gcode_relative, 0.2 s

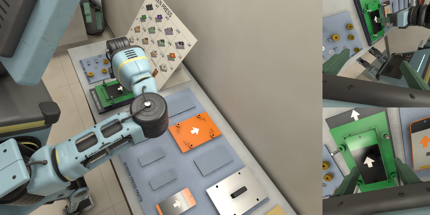R 468 17 924, 0 1 -100, -19 -98 -1, 76. L 485 263 1069, -30 -69 -66, -50 -48 72, 110. Base. Camera 219 -501 1631, 39 39 -83, 81 -58 10

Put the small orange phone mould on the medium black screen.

T1 G91 G1 X2.4 Y-35.9 Z6.6 A-0.1 B0.3 C-4.8 S73.0
